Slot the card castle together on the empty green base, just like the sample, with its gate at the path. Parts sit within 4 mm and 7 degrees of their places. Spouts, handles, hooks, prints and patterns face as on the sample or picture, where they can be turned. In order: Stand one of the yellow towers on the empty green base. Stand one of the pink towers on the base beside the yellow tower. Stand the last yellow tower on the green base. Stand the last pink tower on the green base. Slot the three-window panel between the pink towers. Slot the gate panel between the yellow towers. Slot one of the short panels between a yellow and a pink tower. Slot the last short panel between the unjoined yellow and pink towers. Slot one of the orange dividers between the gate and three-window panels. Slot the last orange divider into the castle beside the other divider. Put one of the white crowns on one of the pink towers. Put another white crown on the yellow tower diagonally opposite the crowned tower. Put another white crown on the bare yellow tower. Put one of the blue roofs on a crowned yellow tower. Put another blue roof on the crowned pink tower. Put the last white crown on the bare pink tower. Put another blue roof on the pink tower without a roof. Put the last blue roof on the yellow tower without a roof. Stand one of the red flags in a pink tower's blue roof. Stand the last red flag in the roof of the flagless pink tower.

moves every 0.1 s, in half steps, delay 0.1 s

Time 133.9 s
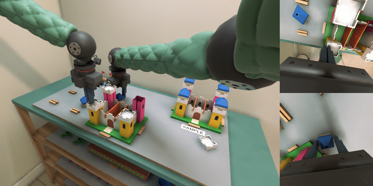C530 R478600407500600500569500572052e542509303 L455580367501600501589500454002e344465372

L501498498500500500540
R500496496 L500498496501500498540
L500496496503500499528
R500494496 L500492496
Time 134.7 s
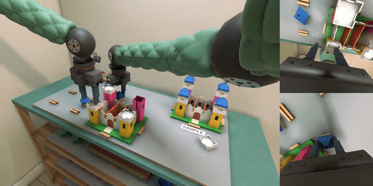C530 R478596406500600500569500572042e544507303 L455577368501600502589500454052e343463372

R506376483500498500500 L443476570500504500500
R505372469500494500500 L431486591499506502500
R512386450500492500500 L426494607499508502500e465478486
R519414432497490501500e556484480 L430500611500508500500e481484489
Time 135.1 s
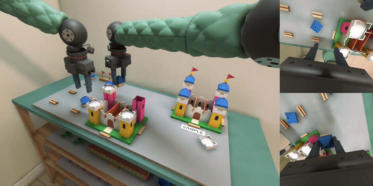C530 R479571403500600500568500574042e556498303 L443573383501600501587500451052e332457368

R526452406497486501500 L439504615500506500500e493494497
R530482384500484500500 L449506618500506500500e509504504
R536498367500482500500 L456508623502508501500e522510510
R535506364498480499500 L462510624501508503500e536514517
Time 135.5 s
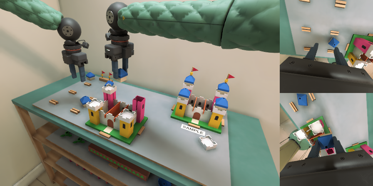C530 R483559384500600501560499580042e574496294 L429574409501600500584499446052e328454366

R532512369498480499500 L467512626501508503500e551518524
R529520381497482501500 L477512630502508501500e564524528
R522530411497488501500 L486514628502506501500e581532534
R514538436498492499500 L493518629502506501500e598540537
